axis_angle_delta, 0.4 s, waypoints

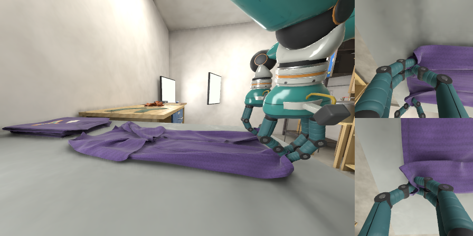R 407 -490 48, -2 -2 -100, 68 74 -3, 0, tips 0 -5 141, 12 8 144, -12 7 143. L 279 -357 50, 9 -25 -96, 72 69 -11, 0, tips 0 2 140, 12 -5 143, -12 -6 144. Base. Head -28 10. Camera 178 -44 168, 87 -46 -17, -47 -88 0

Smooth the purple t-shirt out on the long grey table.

right position: -1.1 -1.2 0.8; rotation: -0.61 0.79 0.00 1.3; thumb: 0.0 2.1 -1.4; index: 0.0 -1.9 -1.0; middle: 0.0 -1.7 -0.9
left position: -1.2 -1.3 0.9; rotation: -0.81 0.57 -0.16 2.4; thumb: 0.0 -2.0 -1.3; index: 0.0 1.8 -1.0; middle: 0.0 1.8 -1.0
head: 0.2 0.0
